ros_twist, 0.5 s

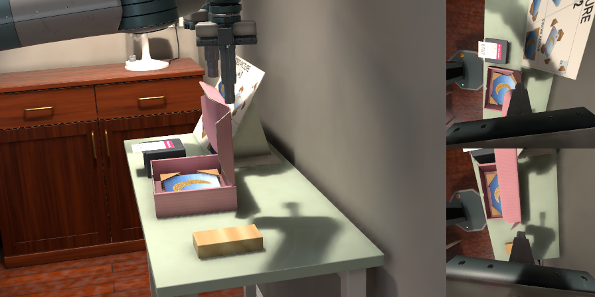R 668 -107 276, -1 0 -100, 96 -28 -1, 0. L 685 181 285, 0 -1 -100, 96 27 0, 0. Base. Camera 389 -1498 580, 18 94 -28, 98 -20 -5

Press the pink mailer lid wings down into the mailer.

right_twist: {linear: {x: 0.004, y: -0.001, z: -0.010}, angular: {x: 0.00, y: 0.00, z: 0.13}}
right_gripper: {position: 0.000}
left_twist: {linear: {x: 0.008, y: 0.015, z: -0.019}, angular: {x: 0.01, y: 0.00, z: -0.26}}
left_gripper: {position: 0.000}
cmd_vel: {linear: {x: 0.000, y: 0.000}, angular: {z: 0.000}}
